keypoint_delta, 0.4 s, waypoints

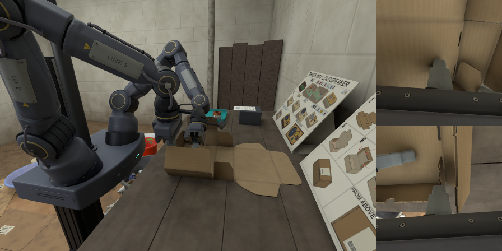R -56 281 497, 3 99 12, -23 13 -97, 0. L 11 344 551, -15 71 -69, -17 -70 -69, 0. Base. Camera 1219, -1 36 93, 100 3 0

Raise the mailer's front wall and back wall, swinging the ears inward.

R511476491502499510500501501 L498507499498501502498501503 B500500500
